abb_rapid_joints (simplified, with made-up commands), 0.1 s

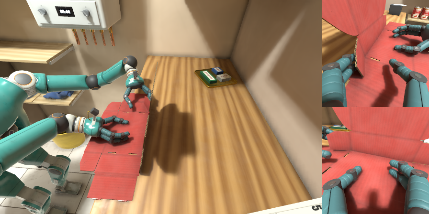R joints 139 43 -99 106 -155 66 7, 666 69 18, 91 28 -29, 33 -94 13, 63, tips 0 -41 145, 12 40 146, -12 40 147. L joints 86 56 -4 72 97 -81 47, 692 214 34, 38 -81 -46, -91 -42 -1, 65, tips 0 41 146, 12 -43 147, -12 -40 147. Torso joints 287. Base. Camera 861 -306 492, -10 74 -66, 99 14 1
T_ROB_R: MoveAbsJ [138.8,43.4,-98.8,105.9,-155.0,66.1,6.7], v10, fine, tool0;
T_ROB_R: g_MoveTo 63.4;
T_ROB_R: Set_thumb [0.0,-40.5,145.2];
T_ROB_R: Set_index [11.5,40.0,146.4];
T_ROB_R: Set_middle [-11.5,39.9,146.6];
T_ROB_L: MoveAbsJ [85.7,55.6,-3.7,72.3,97.2,-81.4,47.0], v10, fine, tool0;
T_ROB_L: g_MoveTo 65.2;
T_ROB_L: Set_thumb [0.0,41.1,146.0];
T_ROB_L: Set_index [11.5,-42.6,146.8];
T_ROB_L: Set_middle [-11.5,-39.8,146.9];
Set_torso [287.4];
Set_base [0.0,0.0,0.0];

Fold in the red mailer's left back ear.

T_ROB_R: MoveAbsJ [138.5,42.7,-99.8,105.2,-154.1,65.8,5.5], v150, fine, tool0;
T_ROB_R: g_MoveTo 69.1;
T_ROB_R: Set_thumb [0.0,-46.0,145.7];
T_ROB_R: Set_index [11.5,40.2,146.4];
T_ROB_R: Set_middle [-11.5,39.6,146.6];
T_ROB_L: MoveAbsJ [86.4,53.9,-6.3,75.4,98.4,-81.1,48.7], v300, fine, tool0;
T_ROB_L: g_MoveTo 63.7;
T_ROB_L: Set_thumb [0.0,41.0,146.0];
T_ROB_L: Set_index [11.5,-39.7,146.1];
